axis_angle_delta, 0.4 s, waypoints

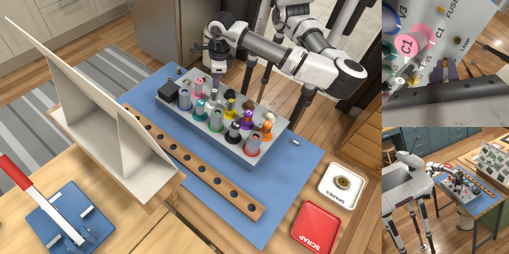R 566 -72 946, 0 0 -100, -76 -65 0, 13. Base. Camera 1123 299 1572, -45 -39 -80, -66 75 0

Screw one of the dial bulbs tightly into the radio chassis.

position: -0.1 0.0 0.1; rotation: -0.01 -0.02 -1.00 11.4; gripper: 0.9
base: 0.0 0.0 0.0
